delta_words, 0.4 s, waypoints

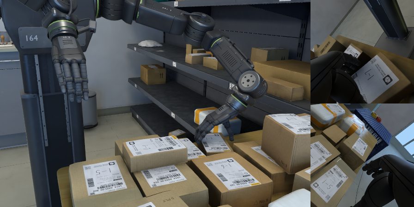R -169 162 604, 0 100 0, 45 0 -90, 81, tips 13 -10 103, 18 89 104, 3 90 105, -11 90 102, -24 88 86. L 186 373 812, 0 100 0, 100 0 5, 81, tips 12 14 101, 17 -93 102, 3 -94 103, -11 -94 99, -24 -92 83. Camera 422, 0 30 95, 100 -1 0

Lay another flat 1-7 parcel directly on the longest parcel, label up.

R right 0 tipaway 0 L right 1 down 13 tipaway 0t500500500i500500500m500500500r500500500l500500501
